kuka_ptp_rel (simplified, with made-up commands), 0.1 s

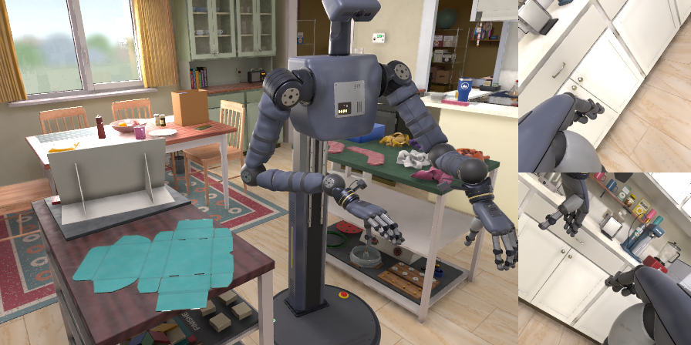R joints -22 13 -27 123 -30 -36 34, 420 -88 906, 49 9 -87, 85 16 50, 96, tips 15 -12 123, 21 106 124, 4 106 125, -13 107 122, -28 104 102. L joints 33 18 -41 89 17 -71 29, 601 93 913, 0 0 -100, -98 21 0, 96, tips 15 12 123, 21 -106 124, 4 -106 125, -13 -107 122, -28 -104 102. Torso joints 811. Base. Camera 1127 -799 1468, -85 39 -34, 42 91 -2

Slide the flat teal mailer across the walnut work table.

R: PTP_REL {A1 0.11, A2 0.05, A3 0.03, A4 -0.09, A5 0.14, A6 -0.02, A7 0.01}
L: PTP_REL {A1 0.08, A2 -0.09, A3 -0.03, A4 -0.22, A5 0.01, A6 0.06, A7 -0.04}
SET_base({forward -0.4, left 0.0, turn_left -0.10})
